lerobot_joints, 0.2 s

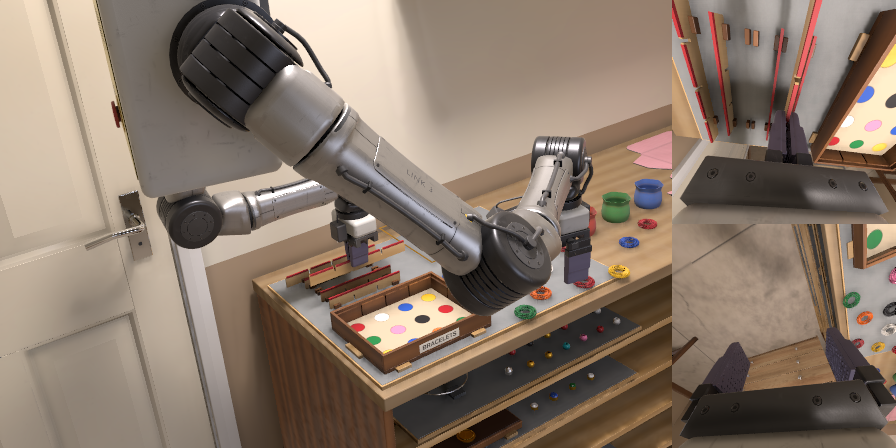R joints 41 15 -55 81 41 -95 48, 526 -78 225, 0 0 -100, 0 100 0, 94. L joints -12 7 9 102 9 -91 5, 314 331 91, 0 0 -100, 21 -98 0, 2. Torso joints 602. Base. Camera -104 -1057 864, 24 87 -43, 94 -31 -11
{"right_j1.pos": 40.6, "right_j2.pos": 15.1, "right_j3.pos": -55.3, "right_j4.pos": 81.0, "right_j5.pos": 40.5, "right_j6.pos": -95.2, "right_j7.pos": 48.2, "right_grip.pos": 100, "left_j1.pos": -12.2, "left_j2.pos": 7.3, "left_j3.pos": 8.8, "left_j4.pos": 101.8, "left_j5.pos": 8.9, "left_j6.pos": -91.0, "left_j7.pos": 5.1, "left_grip.pos": 2, "t1.pos": 602.0, "forward.pos": 0.0, "left.pos": 0.0, "turn_left.pos": 0.0}

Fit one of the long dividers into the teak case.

{"right_j1.pos": 40.6, "right_j2.pos": 15.1, "right_j3.pos": -55.3, "right_j4.pos": 81.0, "right_j5.pos": 40.5, "right_j6.pos": -95.2, "right_j7.pos": 48.2, "right_grip.pos": 100, "left_j1.pos": -10.5, "left_j2.pos": 2.8, "left_j3.pos": 3.8, "left_j4.pos": 101.7, "left_j5.pos": 3.7, "left_j6.pos": -91.9, "left_j7.pos": 9.0, "left_grip.pos": 0, "t1.pos": 602.0, "forward.pos": 0.0, "left.pos": 0.0, "turn_left.pos": 0.0}
